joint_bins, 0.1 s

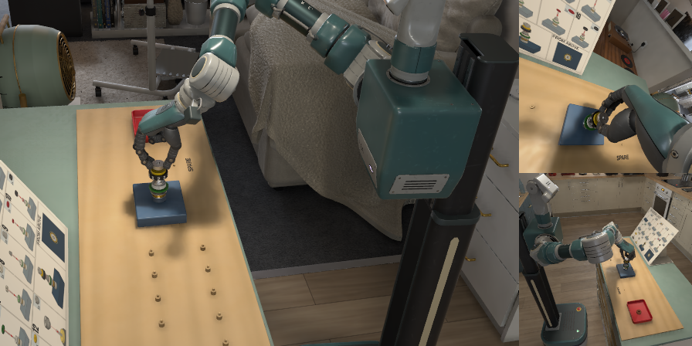R joints 119 33 -114 119 -109 78 -77, 511 -53 127, 0 1 -100, 97 -26 0, 17, tips 15 32 124, 24 63 124, 7 64 125, -10 41 58, -21 40 53. Torso joints 636. Base. Camera 504 1054 894, -14 -80 -58, -99 13 7

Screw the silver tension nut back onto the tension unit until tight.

125 115 130 113 145 150 163 6 129 128 128 128 128 128 128 127 128 127 129 127 128 129 127 128 128 128 128
